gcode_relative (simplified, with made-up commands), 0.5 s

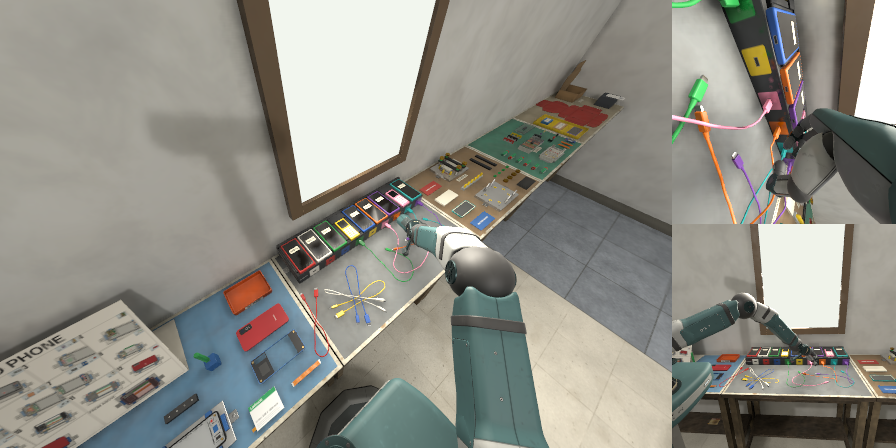R 614 518 74, 62 -4 -78, 13 99 5, 11, tips 17 28 106, 18 66 108, 6 44 74. Base. Head 52 50. Camera -11 234 825, 39 51 -77, 79 -62 0

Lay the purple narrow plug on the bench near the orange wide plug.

G91 G1 X0.0 Y0.0 Z0.0 A0.0 B0.0 C0.0 S11.5
M100 (base) 26.0 0.0 0.2
